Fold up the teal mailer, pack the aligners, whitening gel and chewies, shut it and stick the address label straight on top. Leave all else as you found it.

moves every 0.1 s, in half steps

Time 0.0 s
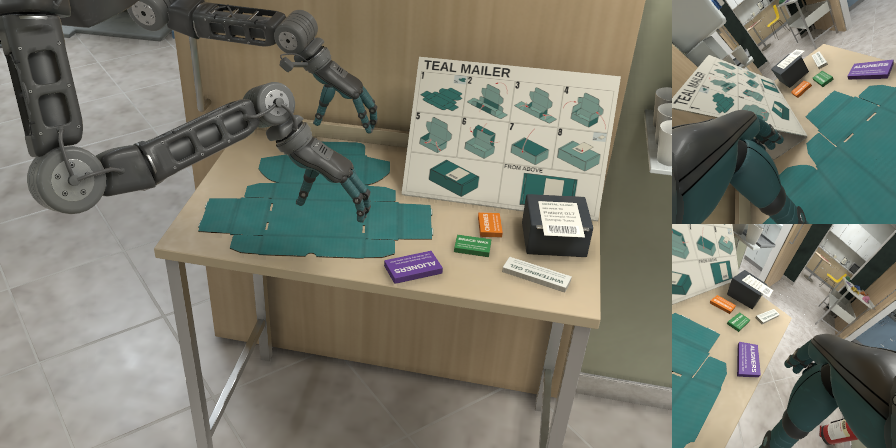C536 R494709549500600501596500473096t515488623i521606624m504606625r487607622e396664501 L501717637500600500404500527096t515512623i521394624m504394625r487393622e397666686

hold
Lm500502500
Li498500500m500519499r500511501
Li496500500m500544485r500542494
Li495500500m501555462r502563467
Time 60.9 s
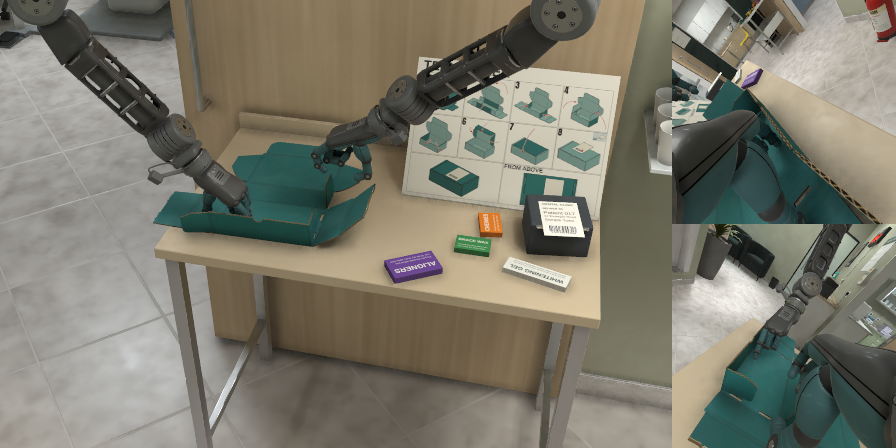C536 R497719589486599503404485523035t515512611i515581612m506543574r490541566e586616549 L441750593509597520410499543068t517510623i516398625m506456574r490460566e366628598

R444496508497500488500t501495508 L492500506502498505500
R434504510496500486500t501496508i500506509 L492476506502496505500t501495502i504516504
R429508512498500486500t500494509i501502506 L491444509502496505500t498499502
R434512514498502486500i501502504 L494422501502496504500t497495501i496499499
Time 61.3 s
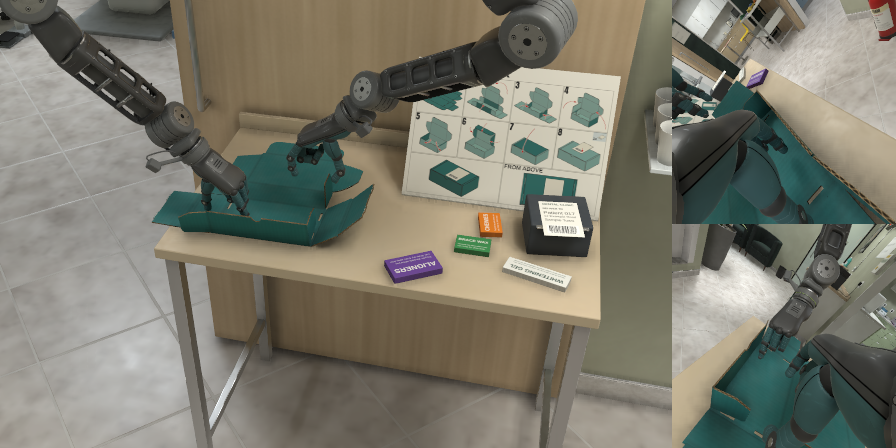C536 R484720591495600501403495524046t515505622i515589623m506543574r490541566e575625544 L440741594507597521409497541056t517506625i520413629m506456574r490460566e365623587

R439522510497502488500 L488416488496492502500t497489501i495498499m500500499r500500499e477434425
R442532513499500492500i500501501 L480432465491488500500t499497499i496493497m500500499r500501500e476440447
R448546512 L471460441487484499500t500499499i498497498m500500501r500500501
R458560510 L468492429484484498500t500503500i499496499m500500501r500500501
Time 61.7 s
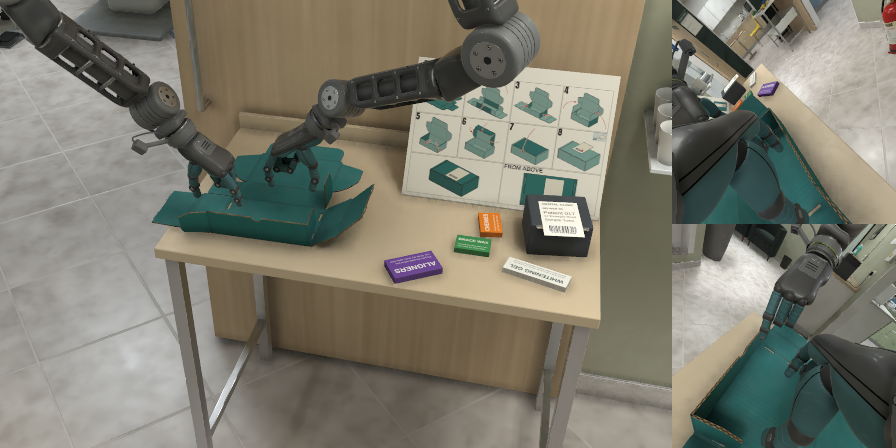C536 R472728593500600500403500524047t515504623i515590624m506543574r490541566e561633545 L435729584505599514406500533053t515500624i515407626m506457574r490460566e359611576

R468576508 L475518439486488498500t500493501i500505501m500500499r500500499
R480584505 L485536463493492499500t499500500i500501500m500500499r500500499
R490586502 L494544483t500501499i500500499
R498574501 L498540495m500500501
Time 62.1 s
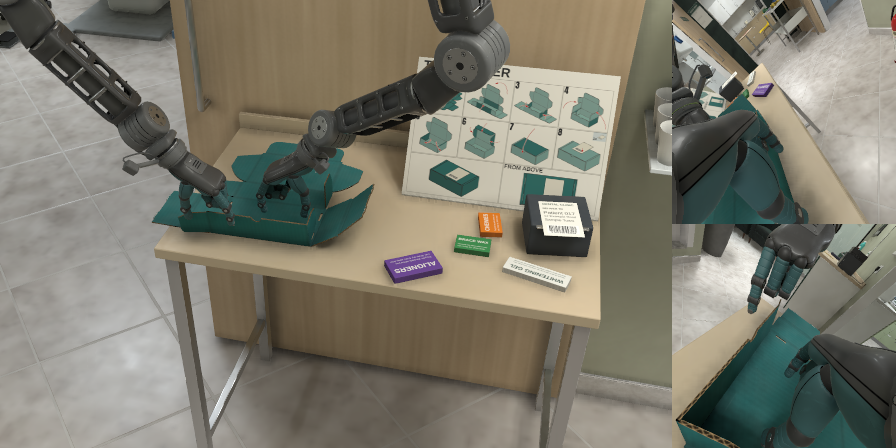C536 R468745594500600500403500524048t515504623i515590625m506543574r490541566e552639552 L433737577505599510404502528052t515499624i515408626m506456574r490460566e357614585

R501554502 L499532503r500500501
R501534502 L498520501
R503524497
R505526496t499501500i499502500
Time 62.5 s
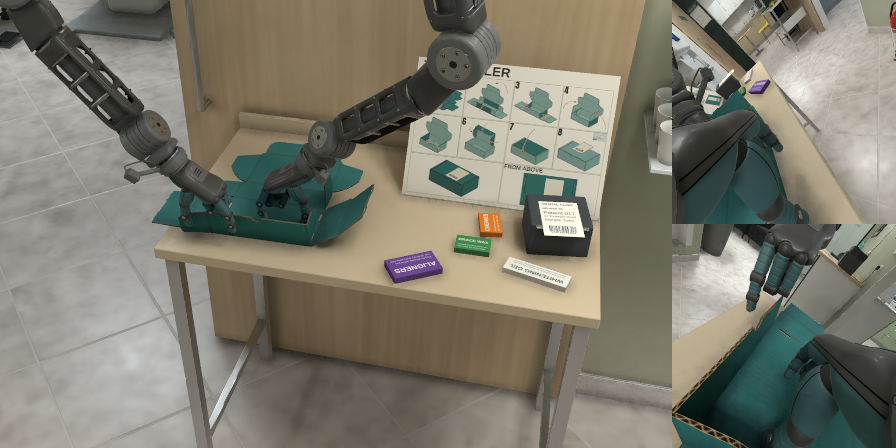C536 R468749595499600500403499524047t515503623i516587624m506543574r490541566e549640557 L432740577505599510404502528054t515500624i515407625m506456574r490460566e357619593

Ri499503500
Ri499504500
hold
R507526497t498502500i499505500
hold
Rt498503500i499506500
L497500503
Ri499506500
